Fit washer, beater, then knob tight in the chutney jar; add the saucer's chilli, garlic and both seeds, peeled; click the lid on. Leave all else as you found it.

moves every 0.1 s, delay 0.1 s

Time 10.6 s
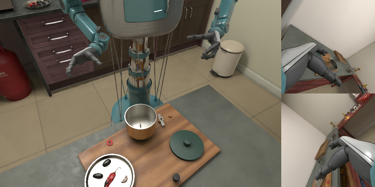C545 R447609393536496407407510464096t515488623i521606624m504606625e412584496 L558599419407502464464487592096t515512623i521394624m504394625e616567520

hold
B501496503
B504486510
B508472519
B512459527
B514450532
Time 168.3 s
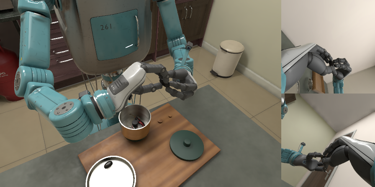C545 R513576336578545542540411521007t515534625i524557626m506556625e420595356 L518579339425455451450490586020t516472624i524438626m506436626e546619452

R498499499
R497499500
R495498500
R495497500
R497498500
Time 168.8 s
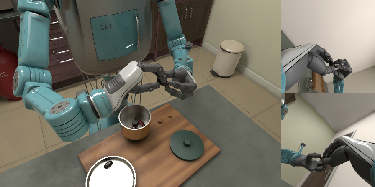C545 R511575336578545542540411521007t514534624i524556626m506556625e418595356 L518579339425455451450490586019t516472624i524439625m506437626e546619452

hold
Ri499496499m500499500
Rt502506499
R499501500 Lt500494499
R494503497503502503500m500498499
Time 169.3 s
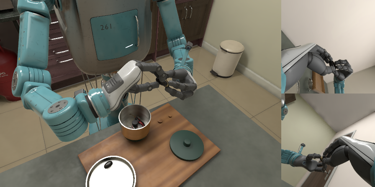C545 R511575336578545542540411521007t514535624i524556626m506556626e418595355 L518579339425455451450490586019t516473624i524439625m506437626e546619452

R488505492506505506500 Lt500495499i500503500
R483507489508508509500 Lm500503499
R481508489509509510500e471499501
R488505493506506506500e480497500
R496502497e493498500 Le498501500
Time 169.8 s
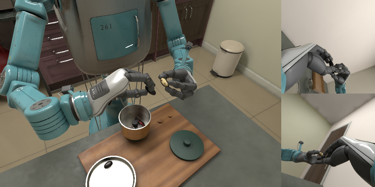C545 R503578331577551539553415505007t514534625i524556626m506556625e408595356 L518579339425455451450490586019t515473624i524440626m506437626e546619452

R499501499501500501500 L500501500e493503500
R491505494504504505500t503506498 L497503502e489505502
R483508489508508509500 L491506504500500499500e486506504
R479510487510510511500 L485511507499501498500e480508507
R480512487510510512500 L481516510498501497500
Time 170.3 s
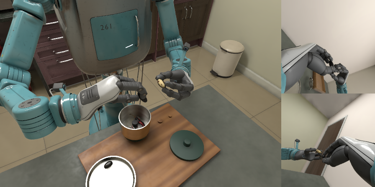C545 R498581328575555537561421493007t515535624i524556626m506556625e401594356 L516581340425455452450491586019t515473624i524440626m506437626e541620453

R481513488508511512500 L475522513498501497500
R482514489507511511500 L470525515498501496500
R482515489507511511500 L468528515497502496500e465507515
R484516489506511512500 L470529514498502497500e475504514
R485517490505511512500 L477527511499501498500e480502512
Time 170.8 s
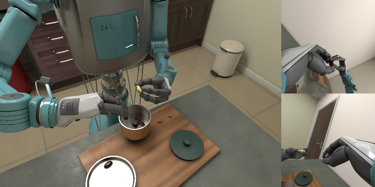C545 R488589321569565531572439468007t515535624i524556626m506556625e387589358 L501594348421458455452498588019t515473624i524440626m506437626e524625460

R486517491504511512500 L483524509499500497500
R487519491503510512500 L488526506501500495500
R488520491502510512500 L492528504504501493500
R489521492501511513500 L496528503506501489500
R490522493501511513500 L499527501508500486500
